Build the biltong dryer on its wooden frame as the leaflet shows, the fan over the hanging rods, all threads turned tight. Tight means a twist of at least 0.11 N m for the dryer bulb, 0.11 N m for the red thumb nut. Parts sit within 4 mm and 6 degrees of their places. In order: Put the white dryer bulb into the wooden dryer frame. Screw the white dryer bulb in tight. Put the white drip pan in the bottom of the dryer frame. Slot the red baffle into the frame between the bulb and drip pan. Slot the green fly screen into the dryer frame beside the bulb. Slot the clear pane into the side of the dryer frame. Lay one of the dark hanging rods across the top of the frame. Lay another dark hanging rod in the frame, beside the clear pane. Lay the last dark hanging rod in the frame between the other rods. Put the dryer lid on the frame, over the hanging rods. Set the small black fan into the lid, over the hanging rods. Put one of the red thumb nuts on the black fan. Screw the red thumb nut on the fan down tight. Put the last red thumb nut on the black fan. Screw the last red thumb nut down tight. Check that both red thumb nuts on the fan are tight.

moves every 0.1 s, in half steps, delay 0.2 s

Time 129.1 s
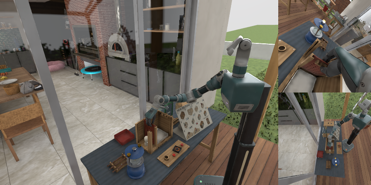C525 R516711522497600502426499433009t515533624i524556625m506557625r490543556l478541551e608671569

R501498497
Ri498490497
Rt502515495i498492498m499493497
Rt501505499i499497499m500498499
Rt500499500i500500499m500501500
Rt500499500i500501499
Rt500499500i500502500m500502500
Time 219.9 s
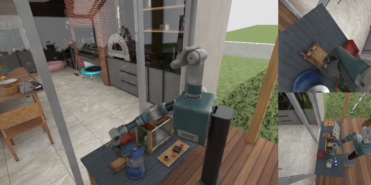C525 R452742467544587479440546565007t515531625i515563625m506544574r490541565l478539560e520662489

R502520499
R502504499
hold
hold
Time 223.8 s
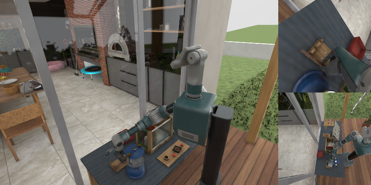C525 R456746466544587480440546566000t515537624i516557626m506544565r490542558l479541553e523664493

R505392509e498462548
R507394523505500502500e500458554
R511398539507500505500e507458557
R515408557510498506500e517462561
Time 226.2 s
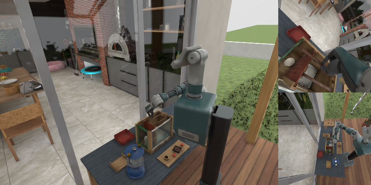C525 R521695537519597515432502573000t515537625i516557626m506544564r490542558l478541552e606629545

R537522515507498505500
R517516507
R506506499503500501500
hold
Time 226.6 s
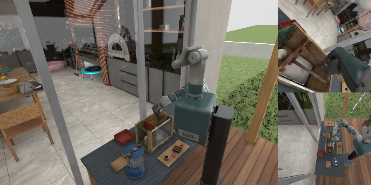C525 R532700542515597520431495573000t515537625i516557626m506544564r490542558l478541552e615626543

hold
R501498497
hold
R499500498
R498508501500502500500
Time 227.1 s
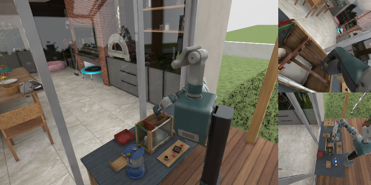C525 R532700542515597520432495573000t515537625i516557626m506544564r490542558l478541552e615626543

R495518503500504500500
R496522502
R497518499
R498514496
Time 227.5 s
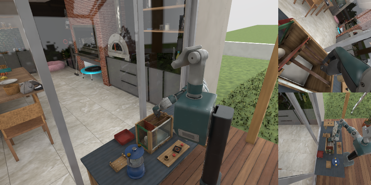C525 R531704543515597520433495574000t515537625i516557626m506544564r490542558l478541552e614628543

R496510493500500500500
R496508493498500501500
R500510496497500504500
R501512497496500504500
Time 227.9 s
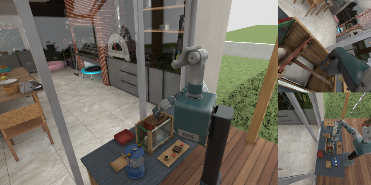C525 R530706543515597519433496574000t515537625i516557626m506544564r490542558l478541552e612629543

R504514498496500504500
R502512499496500504500
R502510499497500504500
hold
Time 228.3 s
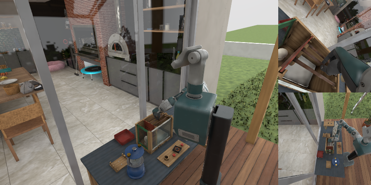C525 R530709543512598516433496574000t516537625i516557626m506544564r490542558l478541552e614629543

hold
R501500497
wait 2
Rt500504499i500496499
Rt500499500i500499500
Ri500501500
Rt500498500i500502500
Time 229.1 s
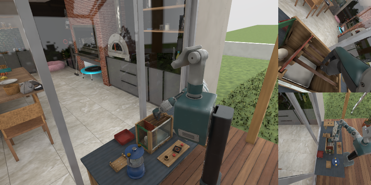C525 R530709543511598516433496574000t515537625i516557626m506544564r490542558l478541552e614629543

Rt500498500i500502500
Rt500497500i499503500
Rt500496500i499504500m500499503r500500502l500499502
Rm500499505l501498503
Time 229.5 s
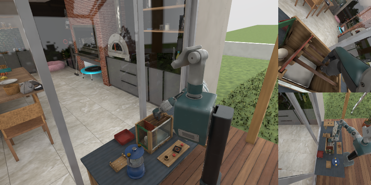C525 R531709543511598516433496574003t515534625i516559626m506544564r490542558l478541552e614629543

Ri500502500m500500504r500499506l500498506
Rt500500499m500500502
Rm500500502r500499504
Rm500500502r500500502l501500502
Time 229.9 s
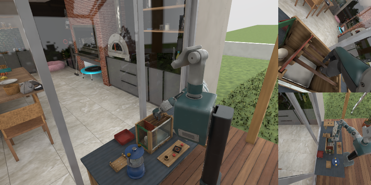C525 R531709543511598516433496574008t515531625i515563626m506544568r490541562l478539557e614629543

Rm500500502r500500502
Rm500500502
Rm500500502
Rm500500502
Rm500500502
Rm500500502
hold
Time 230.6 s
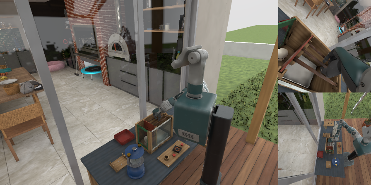C525 R530709543511598516433496574007t515531624i515563626m507543574r490541566l479539560e614629543

R500498496
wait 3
R499480494
R497458490
R495442491
R498438492
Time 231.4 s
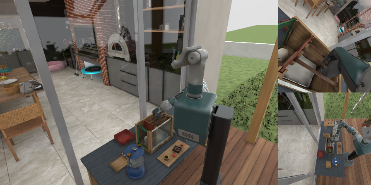C525 R530705542511598516433496574007t515531624i515563626m507543574r490541566l479539560e615628543

R500428496
R501420497
R501426497
R500444496
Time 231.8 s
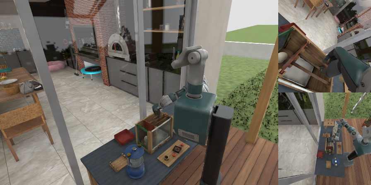C525 R530691542511598516433496574007t515531624i515563626m507543574r490541566l479539560e617623543

R500470496
hold
hold
hold
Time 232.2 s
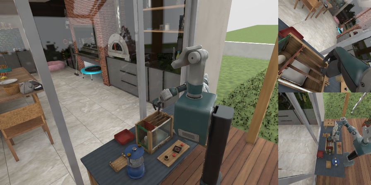C525 R530684541511598516433496574007t515531624i515563626m507543574r490541566l479539560e619621542

Rt500499501i500502500m500500501
Rt500490502i500512502m499501511
Rt500475503i502526502m498515535
Rt500464500i505534500m498542547
R501498497t500467496i508530496m499554537
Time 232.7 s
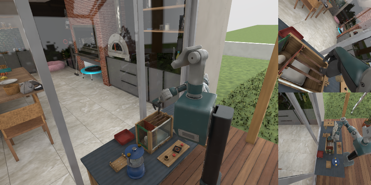C525 R530684541511598516433496574024t515521627i516576628m506544589r490541566l479539560e619621542

Rt500480496m502546516
Rm502526502
Rm502512499
hold
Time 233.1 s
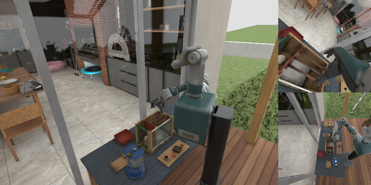C525 R530684541511598516433496574096t515489623i523605624m506601626r490541566l479539560e619621542

Rm500502500
B499498500
B498495501
B496491501
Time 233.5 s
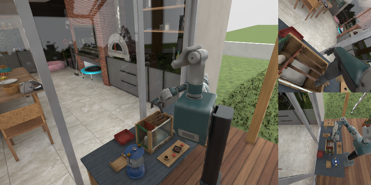C525 R530684541511598516433496574096t515488623i524606624m506606625r490541566l479539560e619621542

B494486502
B492481502
B490476503
B488472503
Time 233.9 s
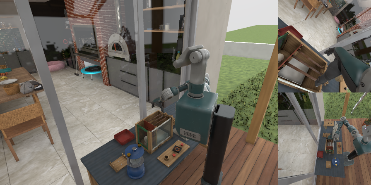C525 R534684544511598516433496574096t515488623i524606624m506606625r490541566l479539560e623621545

B486468504
B485465505
B483461505
B482458506
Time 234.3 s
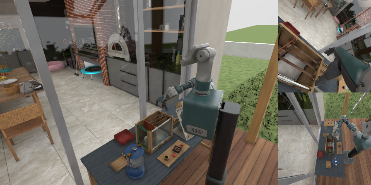C525 R545684553511598516432496573096t515488623i524606624m506606625r490541566l479539560e633621554

B481455506
B480453506
B479450506
B478449507
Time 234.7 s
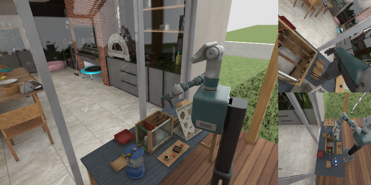C525 R560684563511598516431496572096t515488623i524606624m506606625r490541566l479539560e647621565

B478448507
B477448507
B477447507
B477447507
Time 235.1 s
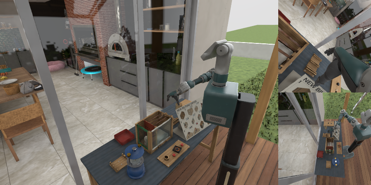C525 R576684576510598516429496571096t515488623i524606624m506606625r490541566l479539560e663621580

B478448506
B478449506
B479451506
B480453507
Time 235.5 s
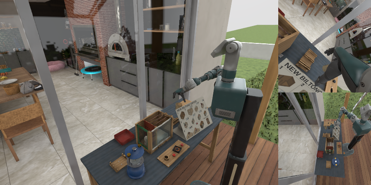C525 R593684589510598516428496569096t515488623i524606624m506606625r490541566l479539560e679621594

B481456506
B482458506
B484461505
B485465504
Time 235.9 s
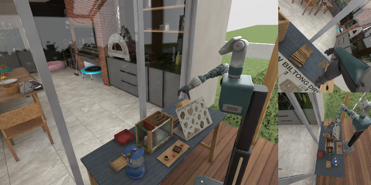C525 R605684599510598516427496568096t515488623i524606624m506606625r490541566l479539560e693621607

B487469504
B488474503
B491478503
B492482502
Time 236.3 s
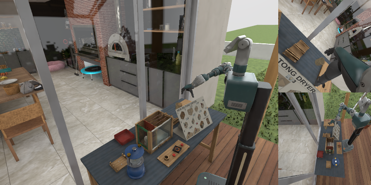C525 R614684607510598517426496567096t515488623i524606624m506606625r490541566l479539560e703621617

B494487502
B496492501
hold
hold
